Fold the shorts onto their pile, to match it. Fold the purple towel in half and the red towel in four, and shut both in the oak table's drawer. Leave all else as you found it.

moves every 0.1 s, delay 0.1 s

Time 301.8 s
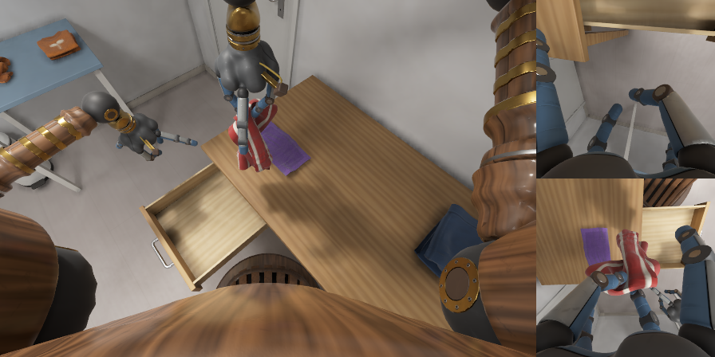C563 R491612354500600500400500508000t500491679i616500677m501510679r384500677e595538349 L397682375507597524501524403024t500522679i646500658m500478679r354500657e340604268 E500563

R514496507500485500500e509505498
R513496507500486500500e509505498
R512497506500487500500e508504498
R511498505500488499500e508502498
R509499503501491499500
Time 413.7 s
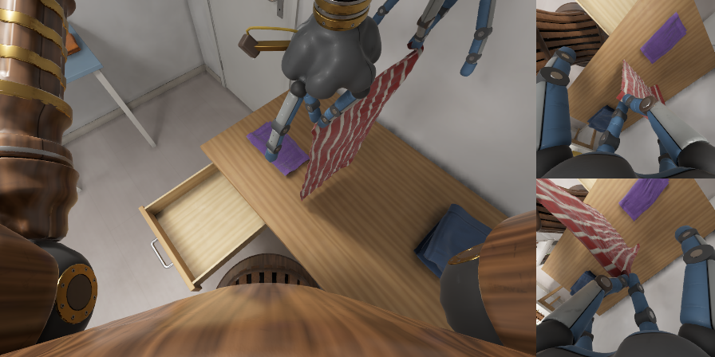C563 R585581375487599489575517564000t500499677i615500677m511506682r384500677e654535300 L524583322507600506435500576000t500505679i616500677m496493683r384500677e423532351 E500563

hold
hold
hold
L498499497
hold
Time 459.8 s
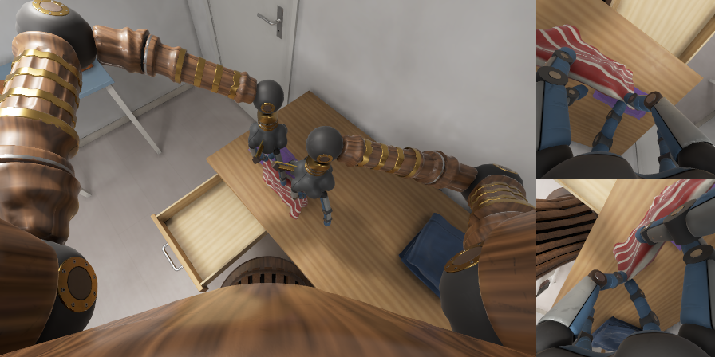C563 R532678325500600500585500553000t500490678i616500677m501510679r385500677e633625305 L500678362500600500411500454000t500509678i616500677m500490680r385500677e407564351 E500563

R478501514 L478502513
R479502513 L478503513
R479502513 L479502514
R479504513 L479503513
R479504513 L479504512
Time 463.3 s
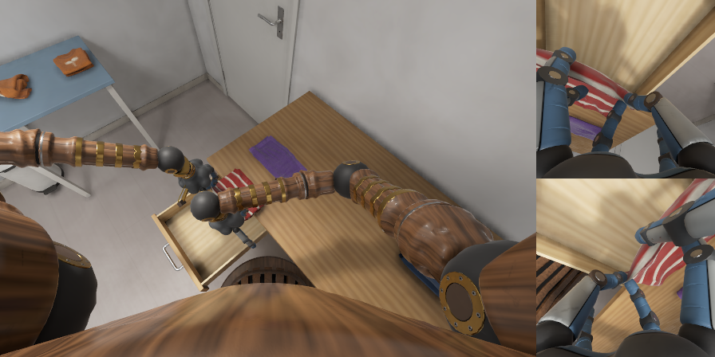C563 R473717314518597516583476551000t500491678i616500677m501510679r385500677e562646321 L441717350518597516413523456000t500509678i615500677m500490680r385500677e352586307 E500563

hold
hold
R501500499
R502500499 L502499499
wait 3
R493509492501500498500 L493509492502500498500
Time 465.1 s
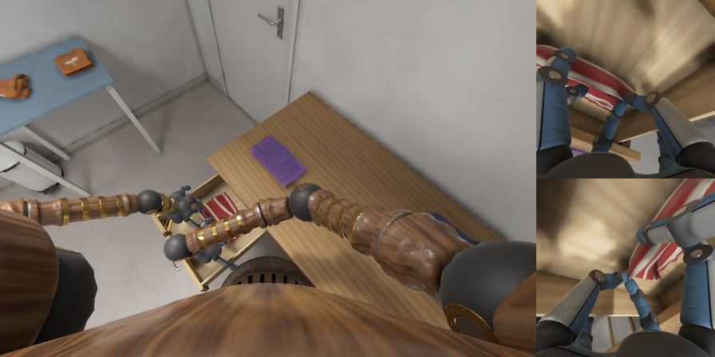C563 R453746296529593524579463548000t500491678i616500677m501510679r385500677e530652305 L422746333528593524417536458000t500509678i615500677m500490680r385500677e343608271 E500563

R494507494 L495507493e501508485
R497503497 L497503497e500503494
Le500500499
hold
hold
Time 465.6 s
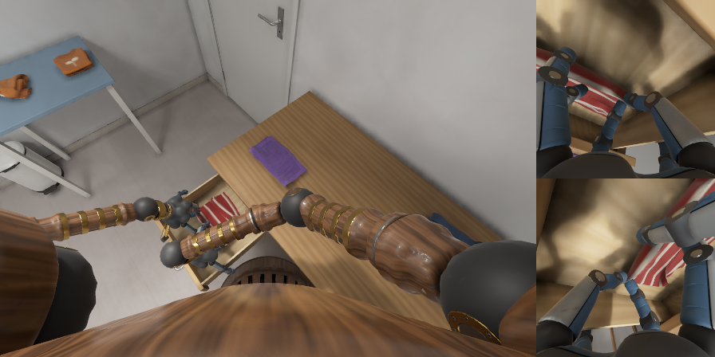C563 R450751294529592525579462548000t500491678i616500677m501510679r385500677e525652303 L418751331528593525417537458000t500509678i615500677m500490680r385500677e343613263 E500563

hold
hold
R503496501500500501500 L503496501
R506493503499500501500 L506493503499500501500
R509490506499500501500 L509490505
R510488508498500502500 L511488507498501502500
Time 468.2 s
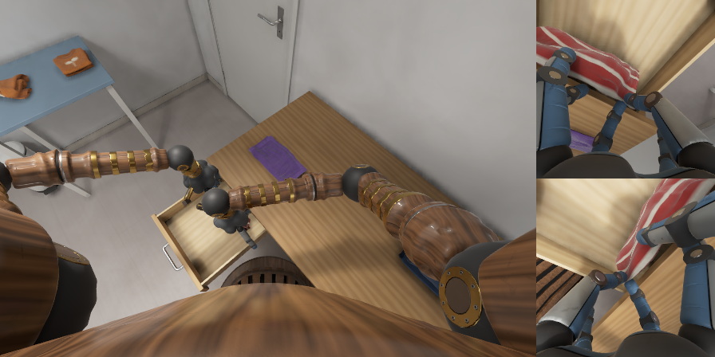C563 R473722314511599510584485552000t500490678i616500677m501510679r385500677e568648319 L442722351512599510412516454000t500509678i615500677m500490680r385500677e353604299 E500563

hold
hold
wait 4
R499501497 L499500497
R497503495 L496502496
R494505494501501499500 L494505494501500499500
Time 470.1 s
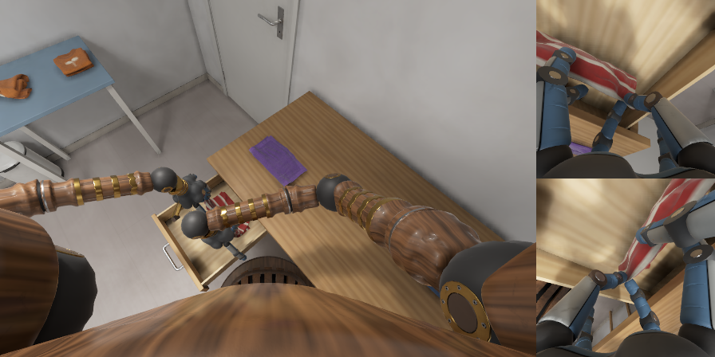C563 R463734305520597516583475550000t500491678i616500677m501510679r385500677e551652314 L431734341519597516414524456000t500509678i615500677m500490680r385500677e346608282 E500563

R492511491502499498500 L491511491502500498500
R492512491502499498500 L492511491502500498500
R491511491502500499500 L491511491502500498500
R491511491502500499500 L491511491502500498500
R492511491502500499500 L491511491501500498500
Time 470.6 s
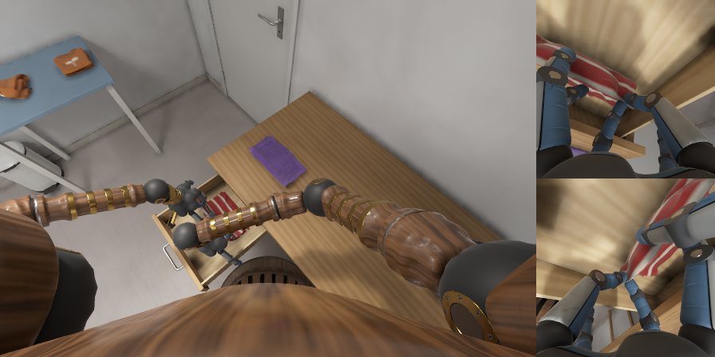C563 R457740301523595520582470549000t500491678i616500677m501510679r385500677e541653310 L426740337523595520415529457000t500509678i615500677m500490680r385500677e344610274 E500563

R492511491502500499500e482499494 L491511491501500498500
R491511491501500499500 L491511491502500499500
R491511491501500499500 L491511491502500499500
R492511490502500499500 L491510491502500498500
R492510491502500499500 L492510491
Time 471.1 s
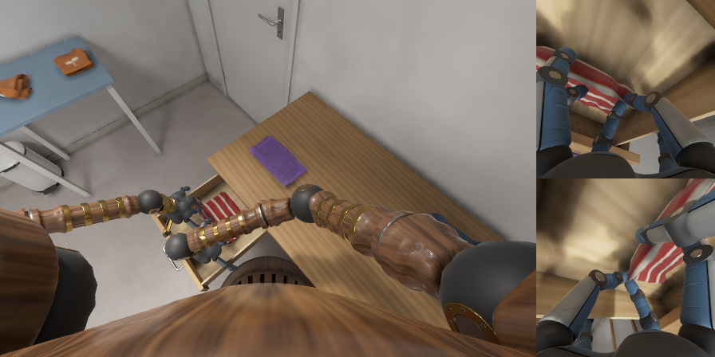C563 R452747296527594522581466548000t500491678i616500677m501510679r385500677e532653306 L421747333526594523416533458000t500509678i615500677m500490680r385500677e344612267 E500563

R493509492501499499500 L494508492501500499500
R495507494 L495506494501500499500
R497504496501500500500 L496505496e500503494
R499502498
R500500499
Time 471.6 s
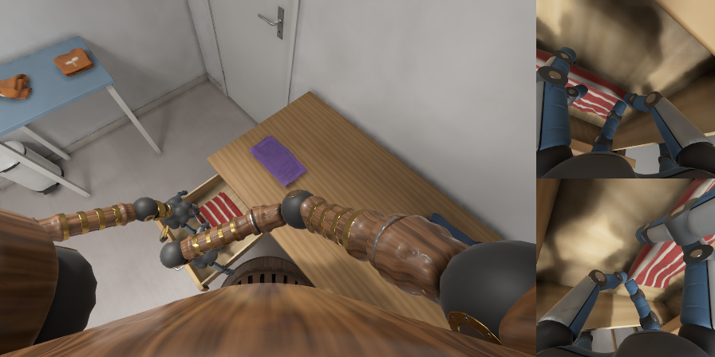C563 R449751293529593524580463547000t500491678i616500677m501510679r385500677e525653302 L418751330528593524416536458000t500509678i615500677m500490680r385500677e343613262 E500563

Rt500510494m499485491r501500500
Rt500506497i499500501m499491495 L501499499
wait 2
Rr499500500
Rt500505497i502500499m499491495r498500499 Lt500487492i502500499m500522485r498500499
R500498499t500500498i512500493m499498497r489500495 L501499499501499499500t500495496i512500494m500512491r488500494
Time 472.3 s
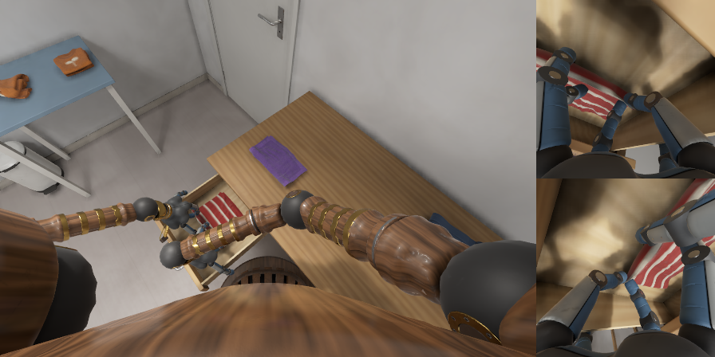C563 R449751293528593524580463547000t500490679i615500678m501510679r385500677e525653301 L418751330528593524416536458000t500509678i616500677m500490680r385500677e343613262 E500563

Rt500492500i520500489m499507499r479500489 L500498498t500507500i521500489m500496497r480500488
R499499498t500489500i526500483m499511500r476500486 L499498497500500500500t500513501i523500486m500489499r476500485
R498499497500499500500t500489501m500512502r483500488 L498499497t500513502i516500489m499487501e499498499
R498499497t500495501i512500491m500507502 L498500497t500507501m500491502r489500492e500500496
R498499496500500500500r495500496 L497499497i505500496m500497501r494500495e499499496
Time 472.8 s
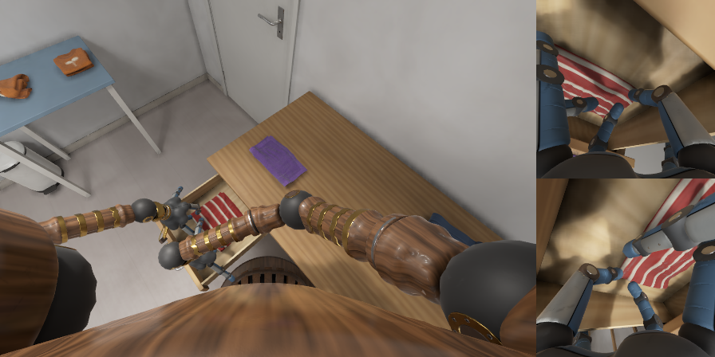C563 R448751293528593524580463548022t500479679i642500661m500521679r360500663e524653301 L417751329528593525417537458022t500522679i641500662m500479679r358500661e343613260 E500563

R497499496r495500496 L497498496i505500496e499499496
R497498496 L497498496i504500496e498498496
R497497496r498500498 L498497496e498497497
R498495496t500499500i502500498m500501500r498500498 L498495496i503500497m500499500e498496498
R498493497499500501500 L498492497499500501500e497494500
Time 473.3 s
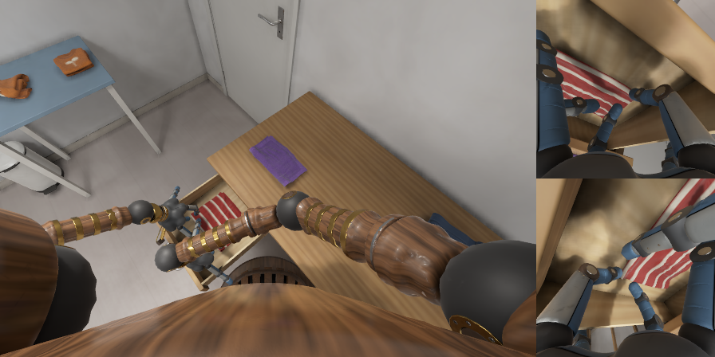C563 R446750291528593524580463548024t500478679i644500659m500522679r356500660e522652300 L415750327528593525417537458024t500522679i642500661m500478679r354500658e343613257 E500563

R498490497498500502500t500498500m500502500r497500497 L498489497498500502500t500501500m500498500e496491503
R499485498498500503500 L499485498498500503500
R500480499497500504500t500498500m500502500e509497510 L500480498497500504500t500502500m500498500
R501476499496500504500e512497513 L501476499496500504500
R502471501496500505500t500498500m500502500r496500496e515498513 L503472501496500505500t500502500m500498500
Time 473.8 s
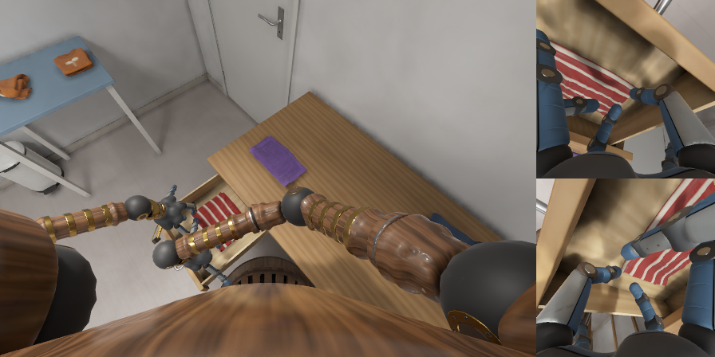C563 R445742290523595520581470550029t500476679i644500660m500524679r357500660e526652303 L414742326524595521415531457028t500524679i644500660m500476679r354500658e341609257 E500563

R504468502496500505500e518499512 L504468502496500505500
R506468504496500504500t500498500m500502500e518498512 L506467503495500505500t500502500m500498500
R508471505496500503500e516498511 L507470505496500505500
R508475505497501503500e514497509 L508475506497501504500
R507481504498501502500 L507482504498500502500
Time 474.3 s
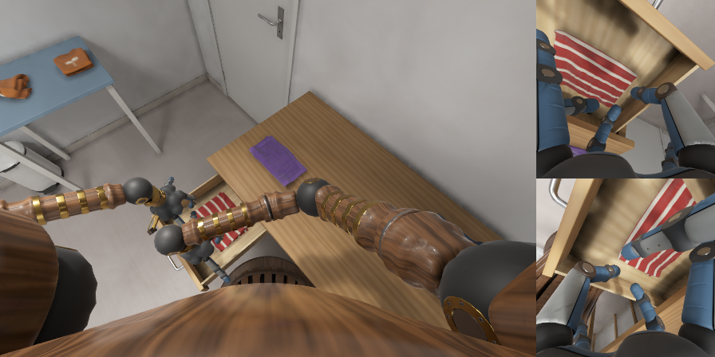C563 R447726292515598513583481552034t500473679i644500660m500526679r357500660e536651310 L416726328515598514413519455033t500526679i644500660m500474679r354500658e338599265 E500563

R505489503499500501500 L505488503499500501500
R503495501
R501498500
L501499499
hold
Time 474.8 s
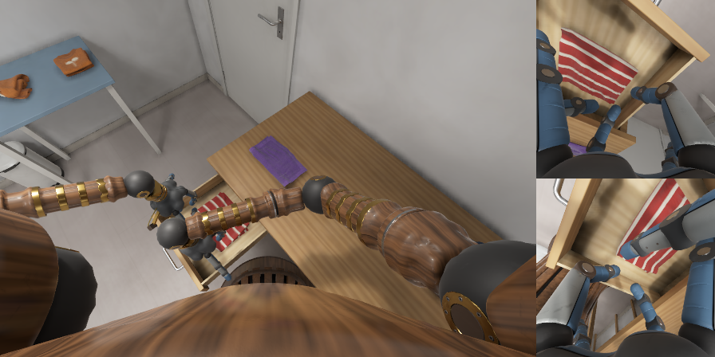C563 R449722293513598511584483552034t500473679i644500660m500527679r357500660e540651312 L417722329514598512413518455033t500527679i644500660m500473679r354500658e338596269 E500563

hold
R505496503t500501500m500499500 L505496504499500501500t500499500m500501500
R510492507499500501500 L509491509
R515487513 L514487514499500501500
R519484517499500501500 L518484518499500502500
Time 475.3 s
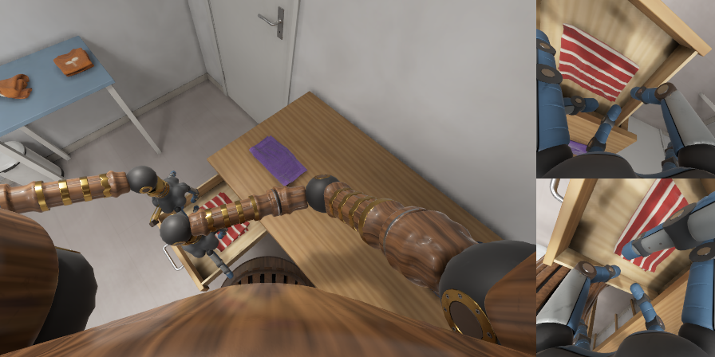C563 R451720295512599511584484552033t500474679i644500660m500526679r357500660e543651313 L420720332513599511413516454032t500526679i644500660m500474679r354500658e339596272 E500563

R523483520499500501500e525495512 L521483522499500502500
R525484521498500501500t500501500m500499500e528494513 L524483524498500502500t500499499i502500498m500502499
R525486523498500501500e529494510 L524486525498500502500t500499500i504500497m500501500
R526490524499501501500e530495508 L525490526499500502500
R527493524499501501500e530494507 L525493526499500502500i502500498
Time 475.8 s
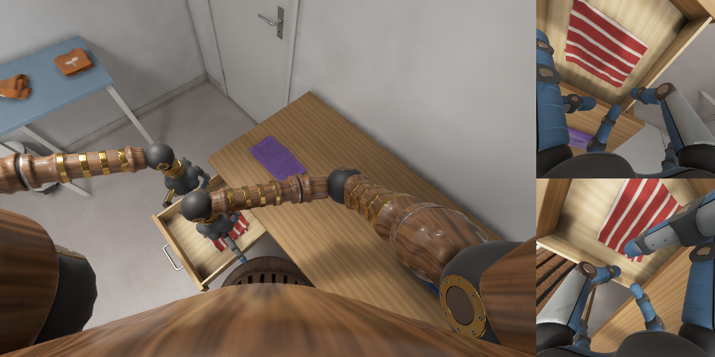C563 R463712307509599508584488552031t500475679i644500660m500525679r357500660e558649318 L431712345509599508412512454030t500525679i645500659m500475679r354500658e344596289 E500563

R527495523498500501500e530494506 L525495526
R527496525e530493505 L525496527499500501500
R528497526499500501500e530493504 L526496528499500501500
R528497525499500501500e531492504 L527496528499500502500
R529497526499500501500e530491503 L527497528
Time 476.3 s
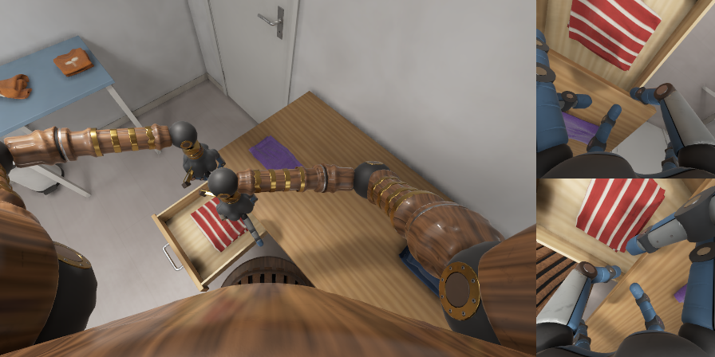C563 R478709321506600506585492552031t500475679i644500660m500525679r357500660e576646320 L444709360507600505412508453030t500525679i646500657m500475679r354500658e356598307 E500563

R529497526499500501500e529491502 L526497528500500501500
R528498525499500501500e528491501 L526497527500500502500
R528498525499500501500e527491500 L527498527
R528499525499501501500e526491499 L526499528499500501500
R529501526499501501500e525491498 L526500528499500501500
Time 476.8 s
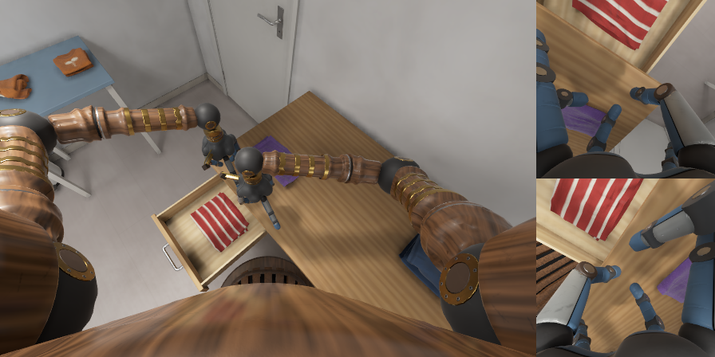C563 R493708335504600503585495553031t500475679i644500660m500525679r357500660e592641320 L458709376504600503412505453030t500525679i646500657m500475679r354500658e371600323 E500563

R529503527499500502500e525491497 L527502528500501502500
R529505526498500502500e523491496 L527505528500500502500
R529506526e521492496 L527506527499500502500
R527508524499500501500e518494496 L526508526
R525511522499500502500e516496495 L524511524500500501500
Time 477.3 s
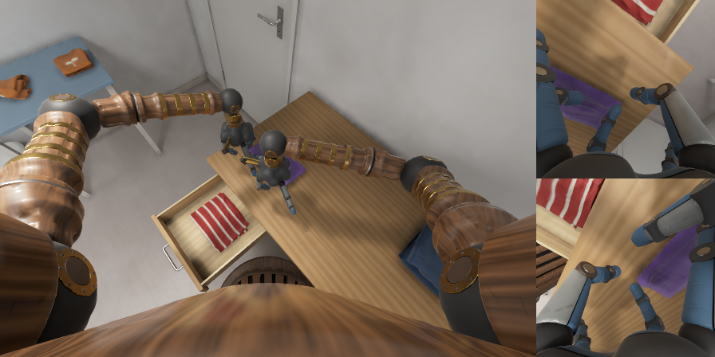C563 R508711350501600501585498552030t500475679i644500660m500525679r357500660e605636318 L472711392501600500411500454030t500525679i646500657m500475679r354500658e390602336 E500563

R521514519e511497495 L519514520
R517517515e506499496 L515516515
R511516510 L511516510501500500500
R507513506 L507513506
R503507502 L503506502
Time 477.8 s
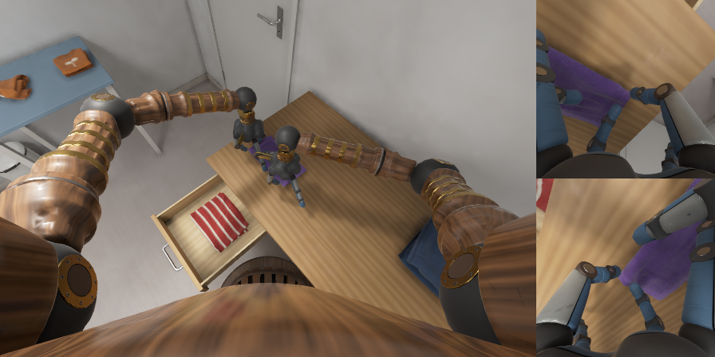C564 R517720359500600500585501552030t500475679i644500660m500525679r357500660e611635315 L481720401499600499412499453030t500525679i646500657m500475679r354500658e406607341 E500563

hold
L499499499
hold
hold
hold
R501501499 L500502499
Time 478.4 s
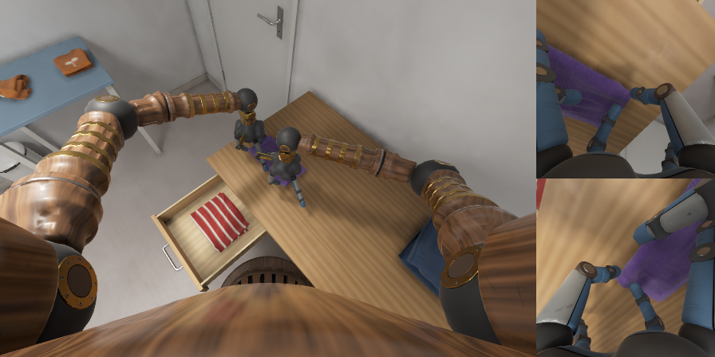C563 R518721359500600500585500552030t500475679i644500660m500525679r357500660e611636315 L482721402500600500411500453030t500525679i646500657m500475679r354500658e408608342 E500563

R501504499 L500504498
R500507499 L501507498
R500509499 L501509499
R501510499 L501510499
R501510499 L500509498e507504501
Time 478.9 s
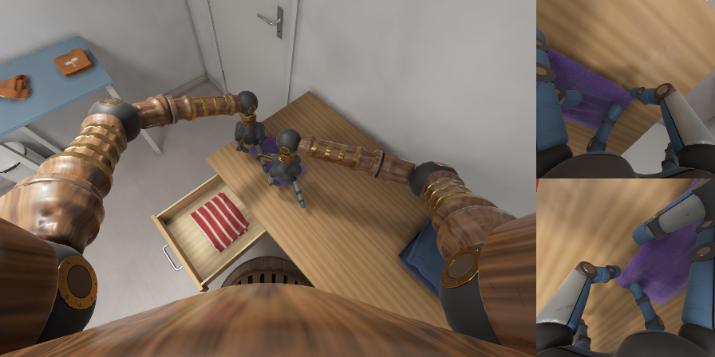C563 R518724359500600500585500552030t500475679i644500660m500525679r357500660e610637314 L482724402500600500411500453030t500525679i646500657m500475679r354500658e409610341 E500563

R500508499 L500508498
R500505499 L501505499
hold
hold
hold
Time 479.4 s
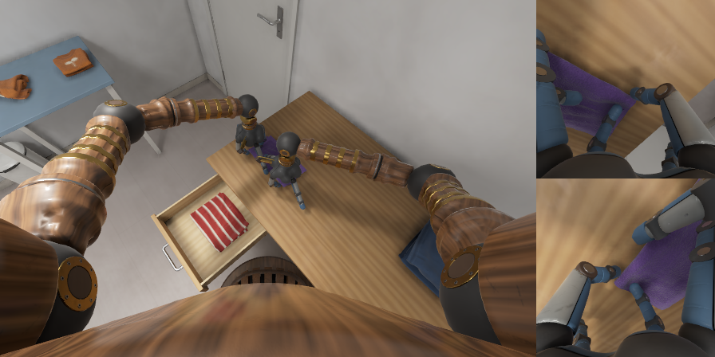C563 R518728360500600500585500552030t500475679i644500660m500524679r357500660e610638313 L482728402500600500411500454028t500525679i646500657m500477678r354500658e410611341 E500563

R500501499 L499501499m501498501
hold
L499501498500500500500m500497501
Lm500497501
R499502498m500502501
Lm501497502
R500501499
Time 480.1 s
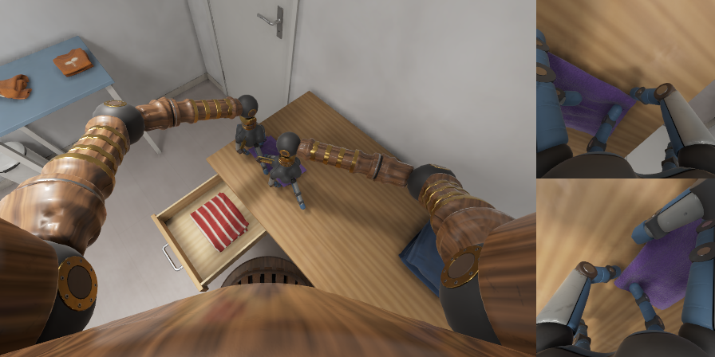C563 R518728360500600500585500552030t500475679i644500660m500524678r357500660e610638313 L482728402500600500411500454029t500525679i646500657m500476678r354500658e410611341 E500563

R500501499 Lm501497502
hold
Rm500502501
Lm501496502
hold
Rm500503502 L500501499
hold
R500502499
hold
Lm501495503
Rt500506500i502500498m500497501r497500498 Lt500495500m500503501
R499501499m500496501 Lm500504501
Rt500506499m500496500 Lt500495500m500505500
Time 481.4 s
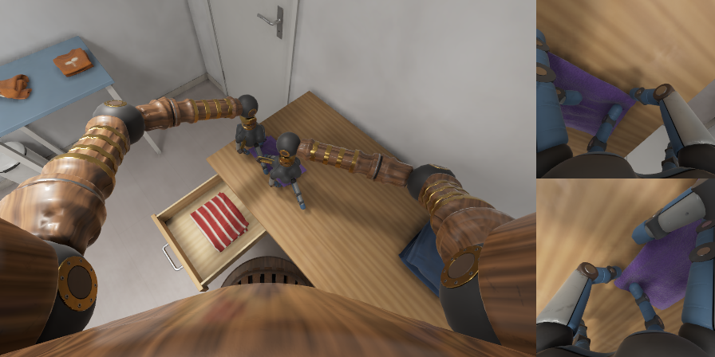C563 R519728360500600500585500552025t500478679i644500660m500523679r355500659e610638313 L482728402500600500411500454025t500522679i646500657m500478679r354500658e410611341 E500563

R499501498t500506499m500495500 Lt500495500m500505500
Rt500505500m500496500 Lt500495500m500505500
Rt500505500m500496500 L498500498t500494500
Rt500505500m500496500 Lt500494499m500504500
Rt500506499m500496500 L499501499t500494499m500505500
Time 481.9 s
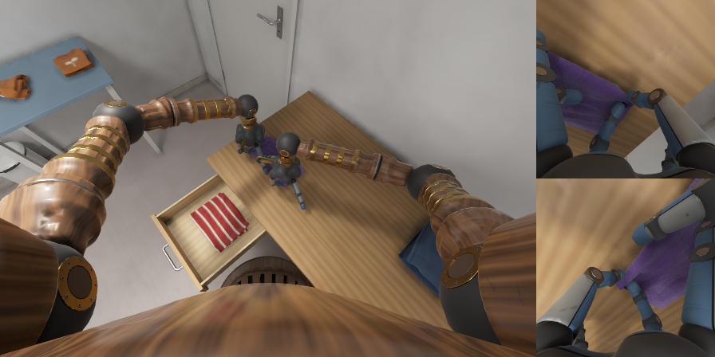C563 R518728360500600500585500552011t500485680i643500660m500516678r354500657e610638313 L482728402500600500411500454011t500514679i646500657m500484679r354500658e410611341 E500563

Rt500507499m500501500 Lt500494500m500501500
Rt500506499 Lt500495500
R500502499t500506499 Lt500494499
Rt500506500 Lt500493500
Rt500506501 L499501499t500493496i498500502m500510495r501500501
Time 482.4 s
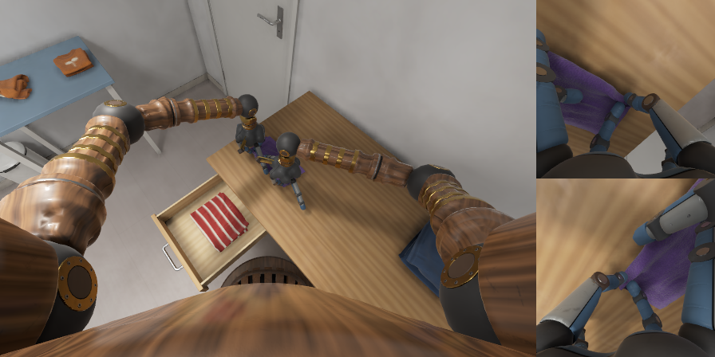C563 R518728360500600500585500552004t500492680i643500660m500516678r354500657e610639313 L482727402500600500411500454005t500509680i646500657m500484680r354500658e410611341 E500563

R501501499t500507496i502500498m500492497r502500502 Lt500487491i493500506m500519490r505500504
R501501500t500512491i498500502m500483492r507500506 Lt500483488i493500506m500525486r509500507
Rt500516488i494500505m500477488r508500506 Lt500484490i492500506r508500506
Ri492500506r508500506 Li492500506r508500506
Rt500517489i491500506r508500506 Li492500506r508500506
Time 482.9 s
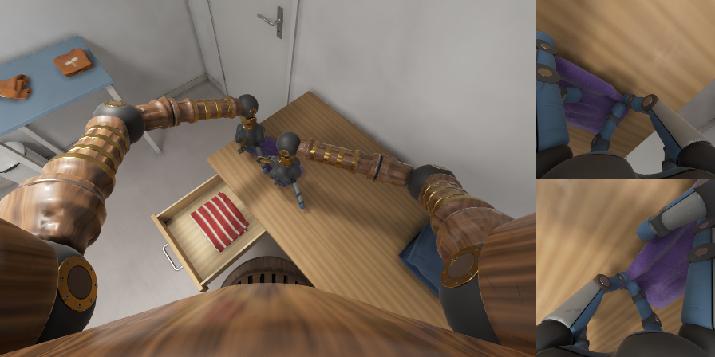C563 R518728360500600500585500552001t500493680i639500664m500514678r361500663e610638313 L482727402500600500411500454001t500507680i637500665m500486679r363500665e410611341 E500563

Ri493500505r508500505 Li492500505r508500505
Ri492500505r508500505 Li492500505r508500505
Ri492500505r508500505 Li492500505r508500505
Rr508500505 Li492500505r508500505
Ri494500503r508500505 Li493500504r508500504
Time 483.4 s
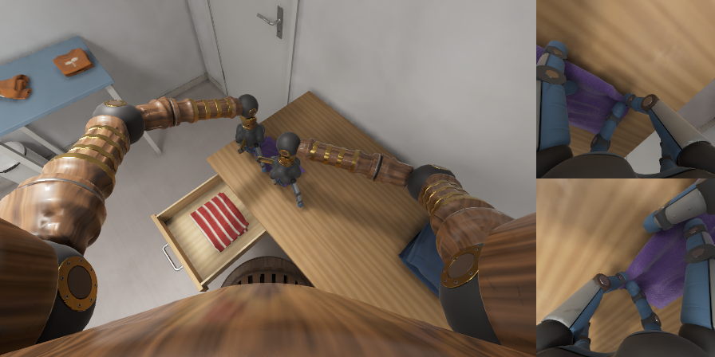C563 R518728360500600500585500552001t500493680i626500672m500513678r373500671e610638313 L482727402500600500411500454001t500507680i625500673m500486679r375500673e410611341 E500563

Rr509500504 Li496500502r505500502
Ri496500502r507500503 Lr503500501
Ri496500502r505500502 Li498500500r503500501
Ri496500502 Li498500501r503500501
R500499499 L499498499i497500501
R500495499i497500501 L499495499i497500501
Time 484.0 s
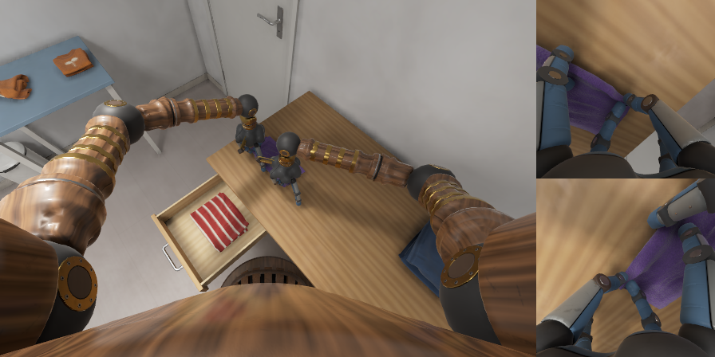C563 R518728360500600500585500552001t500493680i619500676m500513678r384500676e610638313 L482727402500600500411500454001t500507680i619500676m500486679r383500676e410611341 E500563

R500491499500499499500 L499491499
R500487499i498500501 L499487498
R500484499 L499484498
R500482498 L499482499
R499481498e502493506 L499481499
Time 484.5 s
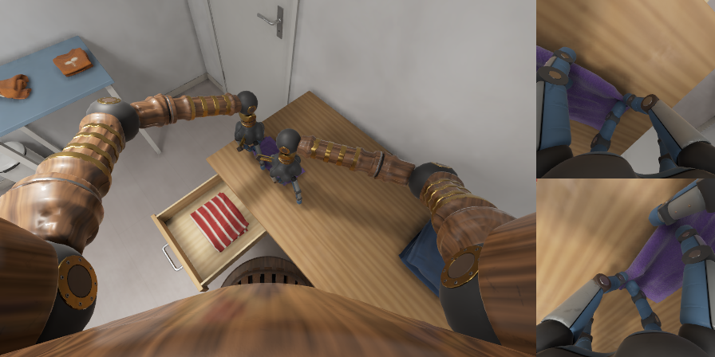C564 R518722359501600500585499553001t500493680i616500677m500513678r384500677e611637314 L482722401500600500411500454001t500507680i615500677m500487679r384500677e408609341 E500563

R498482498e501492507 L499482498
R498482498e500493506 L498482497
R498482497e500495504 L498482497
R497482496e500496504 L497482496
R497482495e499496505 L497482495
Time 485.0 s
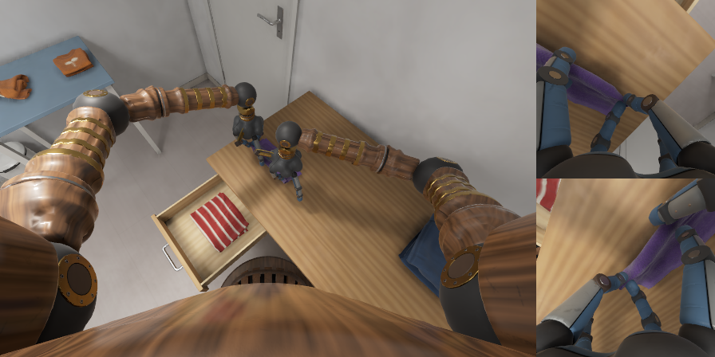C564 R518713359500600500585500553001t500493680i616500677m500513678r384500677e612634316 L481713401500600500411500454001t500507680i615500677m500487679r384500677e403604342 E500563

R496482494e499496505 L496481494
R495483493e498496505 L495482493
R495484493e498497505 L494484493
R495485492e497497504 L494485493e492491500
R494487491e496498504 L494486491e492491499
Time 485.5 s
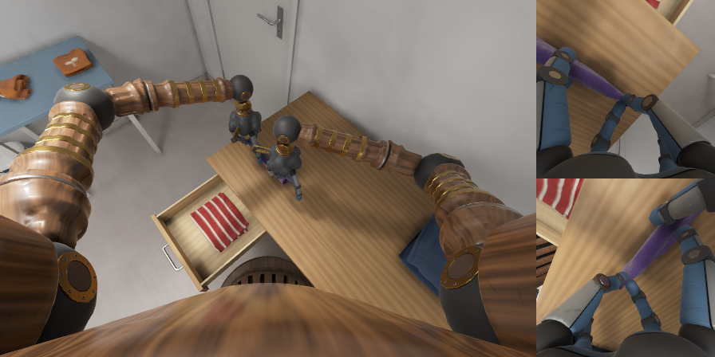C563 R515703356500600500585499553001t500493680i616500677m500513678r384500677e612632318 L479703398500600500411500454001t500507680i615500677m500487679r384500677e397599341 E500563

R493488490e496499504 L493487490e491493498
R492488489e495500504 L492488489
R491488488e494500504 L491488488
R491490488e493500504 L491490488
R491492488e493501503 L492492488
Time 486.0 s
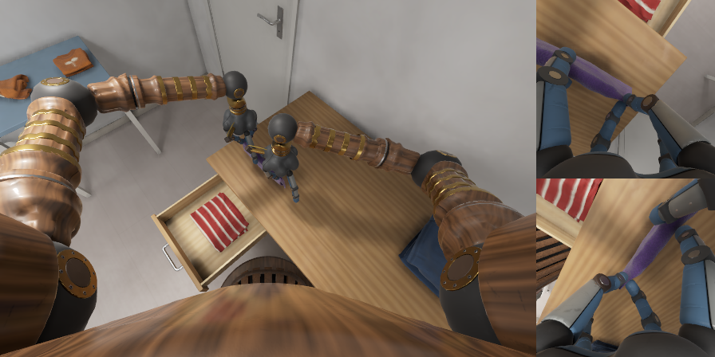C563 R511697351501600500585499553001t500493680i616500677m500513678r384500677e610632319 L475696393500600500411500453001t500507680i615500677m500487679r384500677e390594339 E500563

R493494490e494501503 L493494490
R495496493 L495495493
R497497496 L497497496
hold
hold
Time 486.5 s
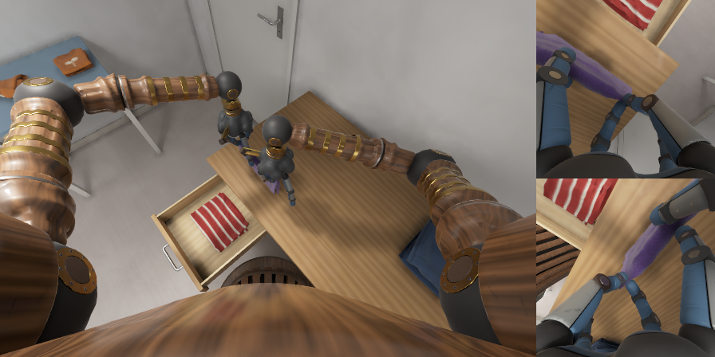C563 R508694347501600500585499553001t500493680i616500677m500513678r384500677e608632321 L471694389500600500411500454001t500507680i615500677m500487679r384500677e386592337 E500563

hold
hold
hold
hold
hold
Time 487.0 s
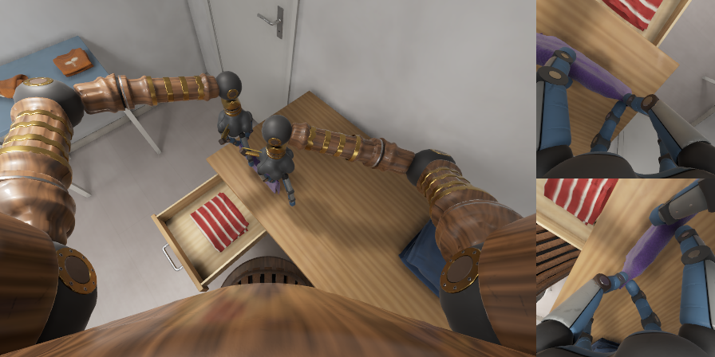C563 R508694347501600500585499553001t500493680i616500677m500513678r384500677e608632320 L471694389500600500411500454001t500507680i615500677m500487679r384500677e386592337 E500563

hold
hold
hold
hold
hold
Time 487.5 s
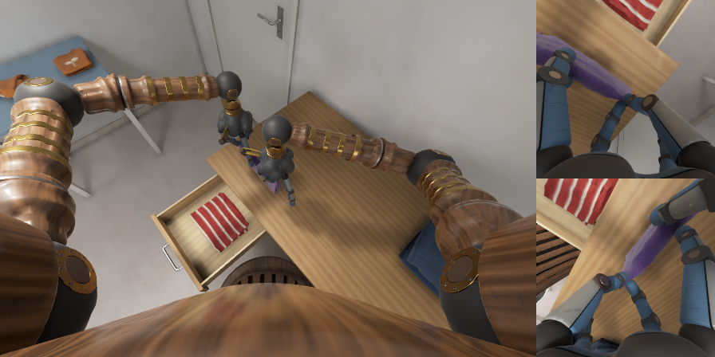C563 R508694347501600500585499553001t500493680i616500677m500513678r384500677e608632320 L471694389500600500411500454001t500507680i615500677m500487679r384500677e386592337 E500563

R499499496 L499499496
R496499493 L497498493
R493499490 L494498491
R492498489 L491498489
R490498487 L490498487
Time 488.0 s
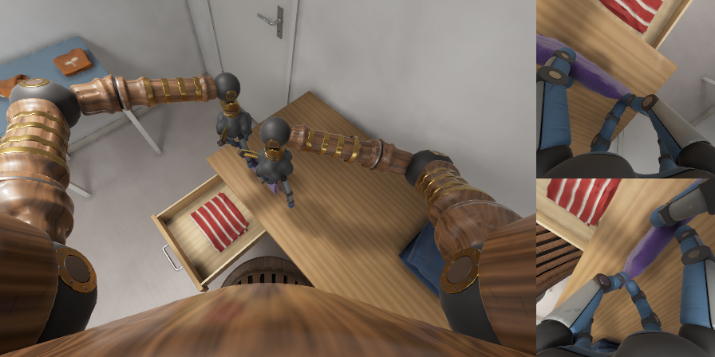C563 R506694344501600500585499553001t500493680i616500677m500513678r384500677e606633320 L470693386500600500411500454001t500507680i615500677m500487679r384500677e384592336 E500563

R489498485500500501500 L490498485
R489499485e492503501 L489498485
R490499485e491502503 L489498485
R490499485e490503502 L490499486
R489499485e490505501 L490500486
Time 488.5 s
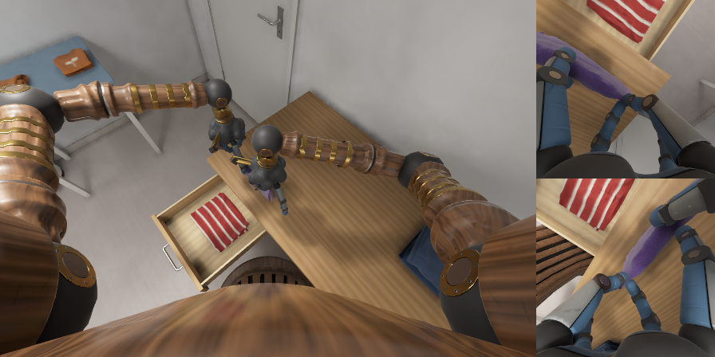C563 R500693337500600500585500553001t500493680i616500677m500513678r384500677e602635321 L464693379500600500411500453001t500507680i615500677m500487679r384500677e376592331 E500563

R489499486e490505500 L489499486
R489500486e490505500 L489499485
R489500485e490504501 L489500485
R489501485500501500500e489505501 L489501485
R488502485e488505500 L488502485
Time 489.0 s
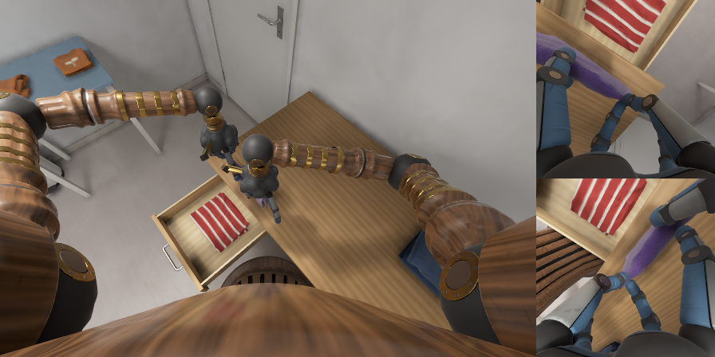C563 R494693330500600500585500553001t500493680i616500677m500513678r384500677e597638321 L458693372500600500411500454001t500507680i615500677m500487679r384500677e370591326 E500563

R488503485 L488503486
R488504486 L488504486
R488505486 L488505486
R489506488 L489505487e491500491
R490507488 L491506489e493499493
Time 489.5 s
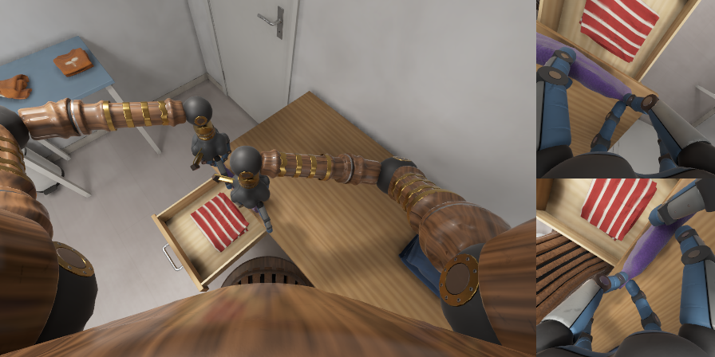C563 R487695322500600500585500552000t500493680i616500677m500513678r384500677e590642321 L451695364500600500411500454001t500507680i615500677m500487679r384500677e363592319 E500563

R492507490 L492507490
R493508492 L493508491
R494512493 L494511492
R495515493e496504498 L495514493
R496516493e497503498 L495516494
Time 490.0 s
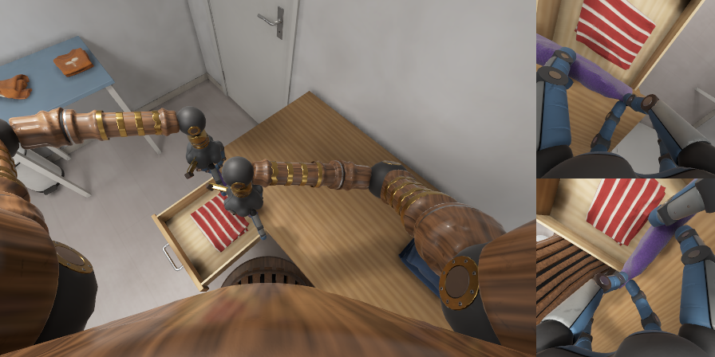C563 R482701318500600500585500552000t500493680i616500677m500513678r384500677e585645319 L446701360500600500411500454001t500507680i615500677m500487679r384500677e360593315 E500563

R496517494e497504497 L495517495
R496517495 L497517495
R498517496 L498517496
R499517497 L498517497501500500500
R499518497 L499517497
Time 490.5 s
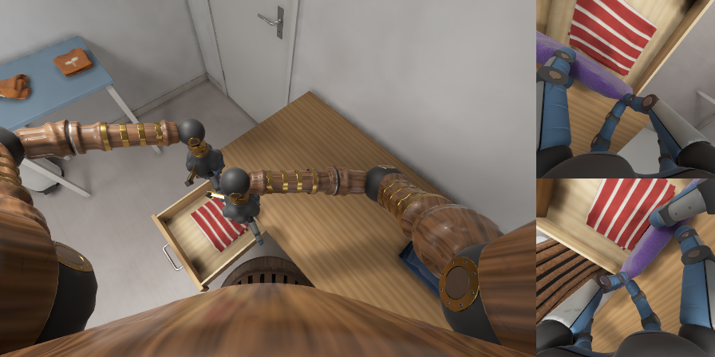C563 R480710315500600500585500552000t500493680i616500677m500513678r384500677e583647317 L444710357500600500411500454001t500507680i615500677m500487679r384500677e360598312 E500563

R499517497501500500500e497502498 L499517497501500499500
R499516498 L498517497
R497514496502500499500 L497514496502500499500
R495513493502500498500 L496512494502500498500
R492511491502499498500 L492511491502500497500e491504486
